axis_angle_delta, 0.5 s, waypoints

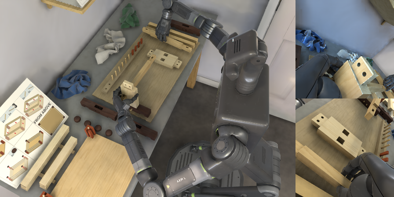R 413 -597 57, -4 -17 -98, 25 95 -18, 15, tips 16 32 124, 21 63 125, 4 62 125, -12 60 122, -27 60 110. L 493 -78 159, -24 -93 -27, -97 25 -1, 74, tips 16 -2 124, 21 -91 126, 5 -92 125, -12 -92 121, -28 -88 109. Base. Camera 183 617 1223, 16 -53 -83, -97 -25 -3

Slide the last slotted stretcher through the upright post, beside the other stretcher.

right position: -3.3 3.6 7.8; rotation: 0.02 0.04 1.00 11.5; gripper: 0.1; thumb: 0.0 1.8 -0.6; index: 0.0 -0.9 -0.3; middle: 0.0 -0.5 -0.2; ring: 0.0 -0.4 -0.2; little: 0.0 0.0 0.0
left position: -0.1 0.0 -0.5; rotation: 0.89 0.34 -0.31 0.4; gripper: 5.9; thumb: -0.5 -3.3 -0.3; index: -0.1 1.8 0.0; middle: -0.1 0.9 -0.1; ring: 0.0 0.5 0.0; little: 0.0 0.0 0.0
base: 0.0 0.0 0.0
